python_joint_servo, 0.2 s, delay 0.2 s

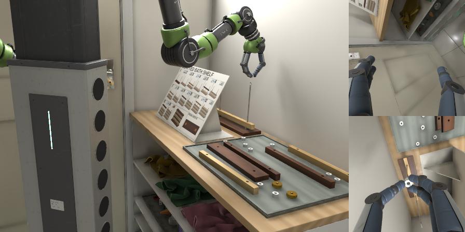R joints 31 11 106 -18 -80 -155, 488 -504 265, 0 0 -100, -52 85 0, 5, tips 0 -12 144, 12 12 146, -12 9 146. L joints -9 -48 111 0 -53 -1, 237 193 65, 75 -13 -64, -63 11 -77, 126, tips 0 75 145, 12 -74 147, -12 -74 147. Torso joints 790. Base. Camera -929 -583 475, 92 27 -28, 29 -96 2
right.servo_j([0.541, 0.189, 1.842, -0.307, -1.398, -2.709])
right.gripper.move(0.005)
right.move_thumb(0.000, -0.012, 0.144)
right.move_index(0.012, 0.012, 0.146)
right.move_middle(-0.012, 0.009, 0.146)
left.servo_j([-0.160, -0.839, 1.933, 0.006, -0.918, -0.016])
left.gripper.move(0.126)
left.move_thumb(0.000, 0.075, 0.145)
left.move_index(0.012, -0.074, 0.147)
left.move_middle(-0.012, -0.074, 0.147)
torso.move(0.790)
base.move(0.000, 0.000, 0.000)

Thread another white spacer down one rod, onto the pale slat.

right.servo_j([0.528, 0.203, 1.828, -0.306, -1.401, -2.704])
right.gripper.move(0.000)
right.move_thumb(0.000, -0.006, 0.142)
right.move_index(0.012, 0.006, 0.144)
right.move_middle(-0.012, 0.005, 0.145)
left.servo_j([-0.159, -0.839, 1.933, 0.006, -0.919, -0.017])
base.move(0.000, 0.000, 0.001)
